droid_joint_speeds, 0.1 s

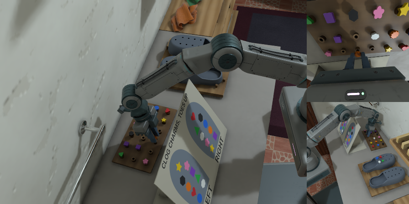R joints 4 63 11 60 -3 73 23, 668 35 49, -27 11 -96, -35 -94 -1, 20. Torso joints 593. Base. Camera 564 863 1272, 7 -63 -77, -100 -1 -8

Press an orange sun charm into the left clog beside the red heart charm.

[0.29, -0.26, -0.03, 0.38, -0.03, -0.10, -0.25, 0.84, 0.000, 0.000, 0.000, 0.00]
